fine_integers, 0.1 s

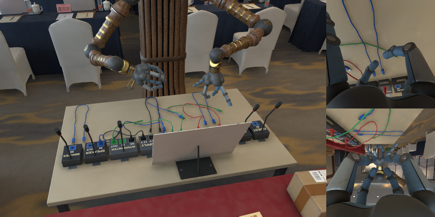R 530 -139 224, 1 88 -48, -71 34 62, 38, tips 0 -29 179, 29 0 179, 0 29 179, -29 0 179. L 542 180 83, 1 0 -100, -50 87 -1, 23, tips 0 22 163, 144 0 159, 0 -21 163, -146 0 158. Base. Camera 1771 -372 965, -79 16 -60, 19 98 0
53000,-13938,22372,-9172,22274,13140,3831,0,-2931,17870,2879,-7,17906,-27,2861,17899,-2910,9,17876,54182,17981,8337,-8084,30275,-81,2329,0,2153,16259,14426,1,15920,23,-2136,16283,-14578,10,15762,0,0,0

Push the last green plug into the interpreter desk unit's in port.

53025,-13936,22359,-9169,22281,13135,3831,0,-2970,17911,2870,-10,17910,-19,2924,17902,-2928,8,17898,55526,18834,11300,-8103,30331,-44,2346,0,2149,16254,14607,1,15749,22,-2116,16295,-14588,12,15751,-6,12,0
